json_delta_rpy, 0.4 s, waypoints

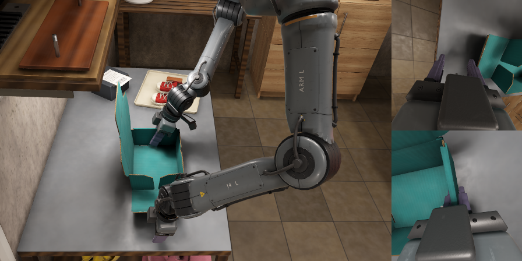R 280 -105 24, 41 -1 -91, -1 -100 0, 13. L 281 283 46, 18 -25 -95, -1 -97 25, 56. Base. Camera 314 908 964, -13 -74 -66, -99 11 8

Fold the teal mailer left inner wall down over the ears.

{"right": {"position": {"x": 0.0, "y": 1.1, "z": -7.6}, "rotation": {"roll": -0.1, "pitch": -1.4, "yaw": 0.0}, "grip": 0.09}, "left": {"position": {"x": -0.8, "y": -51.7, "z": -17.8}, "rotation": {"roll": -8.1, "pitch": 5.2, "yaw": -2.7}}, "base": {"forward": -0.1, "left": 0.0, "turn_left": 0.0}}
